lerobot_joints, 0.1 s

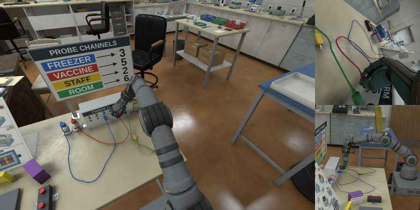R joints 2 49 -10 59 50 78 -129, 600 41 68, 29 6 -96, -18 98 1, 7, tips 14 29 104, 20 48 105, 5 49 105. Torso joints 502. Base. Camera 13 119 622, 67 -35 -66, -47 -88 0
{"j1.pos": 2.4, "j2.pos": 48.6, "j3.pos": -10.3, "j4.pos": 59.5, "j5.pos": 49.8, "j6.pos": 77.6, "j7.pos": -129.0, "grip.pos": 9, "thumb_x.pos": 14.3, "thumb_y.pos": 28.8, "thumb_z.pos": 104.2, "index_x.pos": 20.2, "index_y.pos": 48.2, "index_z.pos": 105.2, "middle_x.pos": 4.7, "middle_y.pos": 48.6, "middle_z.pos": 105.4, "t1.pos": 501.7, "forward.pos": 0.0, "left.pos": 0.0, "turn_left.pos": 0.0}

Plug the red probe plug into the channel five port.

{"j1.pos": 2.8, "j2.pos": 51.0, "j3.pos": -10.3, "j4.pos": 55.2, "j5.pos": 49.8, "j6.pos": 78.7, "j7.pos": -127.8, "grip.pos": 0, "thumb_x.pos": 14.8, "thumb_y.pos": 47.8, "thumb_z.pos": 96.7, "index_x.pos": 18.4, "index_y.pos": 38.8, "index_z.pos": 101.4, "middle_x.pos": 4.3, "middle_y.pos": 38.3, "middle_z.pos": 100.6, "t1.pos": 501.7, "forward.pos": 0.2, "left.pos": 0.0, "turn_left.pos": 0.0}
